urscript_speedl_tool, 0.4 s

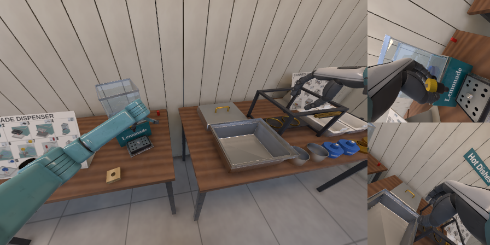R 388 201 356, -4 95 30, -15 -30 94, 47, tips 15 16 125, 21 78 126, 4 78 125. L -269 420 491, -44 90 7, 25 20 -95, 43, tips 15 -18 124, 21 -75 126, 4 -76 125. Base. Head 6 40. Camera 603, 0 65 76, 100 0 0

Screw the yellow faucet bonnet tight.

speedl(in_tool([0.000, 0.000, 0.000, 0.00, 0.00, 0.00]), a=5) # right
rq_move(130) # right
set_thumb([0.000, 0.000, 0.000]) # right
set_index([0.000, 0.000, 0.000]) # right
set_middle([0.000, 0.000, 0.000]) # right
speedl(in_tool([0.000, 0.000, -0.001, -0.02, -0.01, -0.03]), a=5) # left
rq_move(147) # left
set_thumb([0.000, -0.005, 0.000]) # left
set_index([0.001, 0.005, 0.000]) # left
set_middle([0.000, 0.005, 0.000]) # left
set_base([0.000, 0.000, 0.000])
set_head([0.00, 0.00])
